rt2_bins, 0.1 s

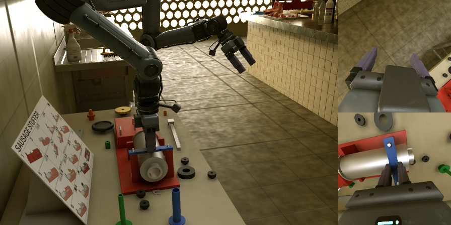R 364 -272 133, 0 0 -100, 70 -71 0, 21. L 466 275 288, 64 6 -77, -3 -99 -10, 94. Base. Camera 976 -1061 643, -52 77 -37, 84 55 -4

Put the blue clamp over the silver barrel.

0 128 128 128 128 128 128 157 128 128 128 128 128 128 0 128 128 128
